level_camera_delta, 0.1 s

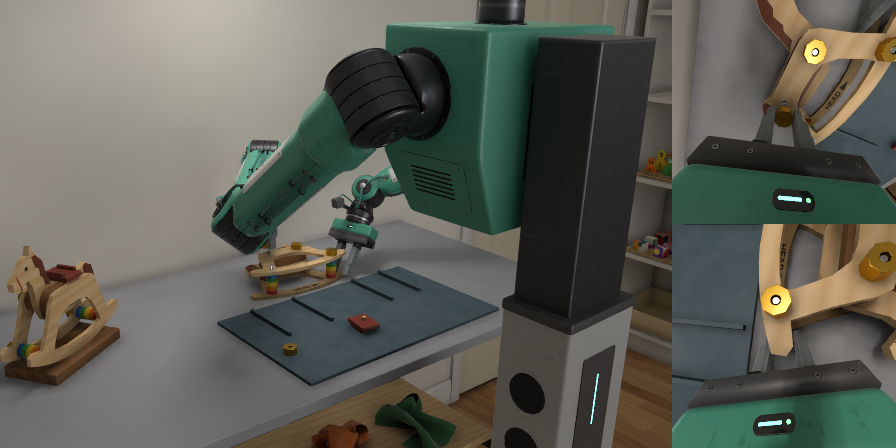R 23 655 1670, -32 83 -45, -82 -1 58, 27. L -156 571 1627, 0 100 0, 81 0 -59, 25. Base. Camera 673, 1 31 95, 100 -2 0

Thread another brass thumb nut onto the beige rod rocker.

R500500500 L505502506500500500490 B500500500
